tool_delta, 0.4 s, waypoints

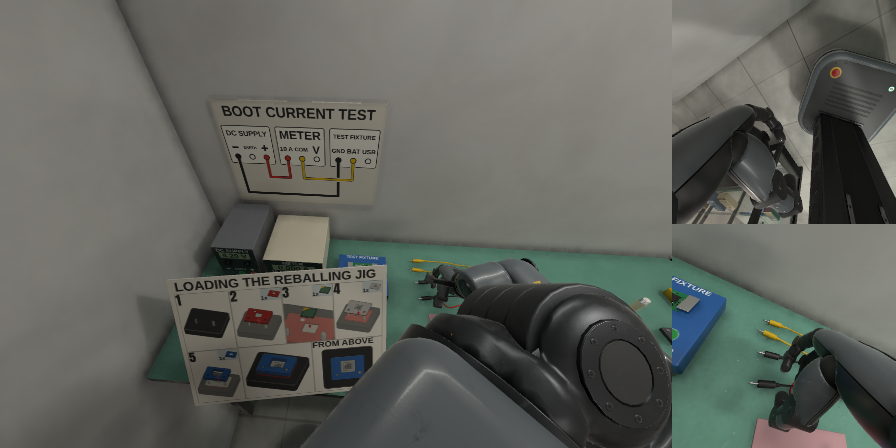R 275 622 357, -15 99 -5, 34 10 94, 15, tips 17 24 107, 26 66 109, 6 44 75, -13 40 67. L -200 722 -197, 92 39 -4, 38 -85 36, 29, tips 17 -15 108, 27 -77 109, 6 -44 75, -13 -40 67. Base. Head -43 45. Camera 1446, 0 70 71, 100 0 0

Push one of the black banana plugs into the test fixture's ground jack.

R501502506500500497497t500503500i500499500m500501500r500501500 L500500500500500500501t500500500i500500500m500500500r500500500 B500500500 E501500
